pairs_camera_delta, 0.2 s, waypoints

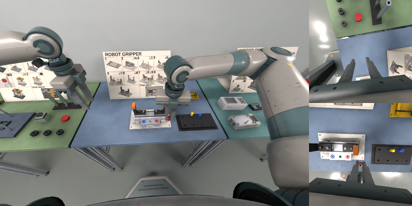R 73 72 511, 1 67 74, 100 4 -5, 13. L -315 1 490, 0 67 74, -3 -74 67, 43. Base. Camera 520, 0 -67 -74

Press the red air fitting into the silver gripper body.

R: position x=-48 y=-8 z=+4 rotation rx=-0.3 ry=-3.7 rz=-3.4 grip=-13 | L: position x=-1 y=+0 z=+0 | base forward=+0 left=+0 turn_left=+0.0
